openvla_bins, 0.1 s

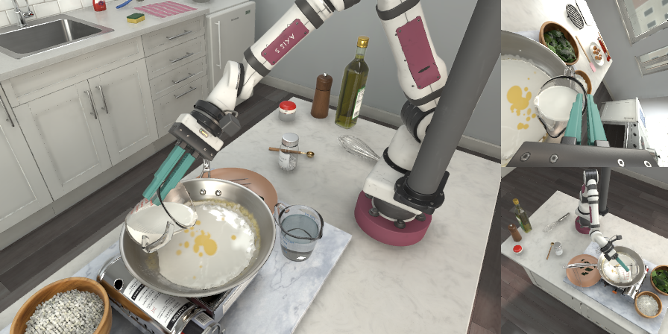R -157 45 575, -55 81 -18, -69 -57 -44, 7. Camera 1566, 2 -78 -62

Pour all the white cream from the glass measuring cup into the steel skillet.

128 128 128 127 127 130 0
